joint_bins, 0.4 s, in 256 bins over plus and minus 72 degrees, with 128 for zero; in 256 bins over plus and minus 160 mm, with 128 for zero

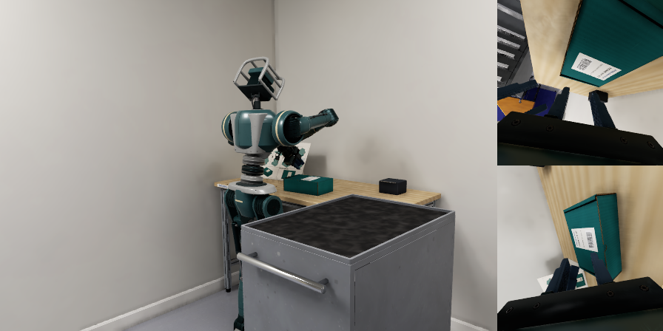R joints 99 1 -121 135 -144 98 46, 348 -3 186, 78 9 -62, -61 -7 -79, 40. L joints 62 53 -78 120 -102 43 -11, 418 52 179, 22 -70 -68, 96 29 0, 40. Torso joints 496. Base. Camera -1395 -1621 533, 63 76 -14, 76 -64 -3

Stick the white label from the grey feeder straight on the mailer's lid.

132 130 134 130 134 128 125 92 130 130 130 129 132 130 125 93 128 128 128 128
